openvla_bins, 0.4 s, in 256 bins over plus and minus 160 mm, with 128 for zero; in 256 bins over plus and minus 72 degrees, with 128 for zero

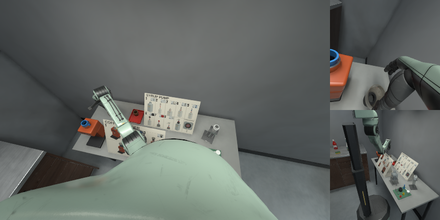R -457 -28 906, 0 54 84, -73 -57 37, 110, tips 19 -9 149, 31 121 150, 8 121 150, -14 48 80. Base. Head 12 57. Camera 961, 0 -54 -84

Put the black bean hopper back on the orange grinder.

138 131 164 128 114 106 244 128 128 128 128 128 128 128 128 128 128 128 128 128 128 128 128 128
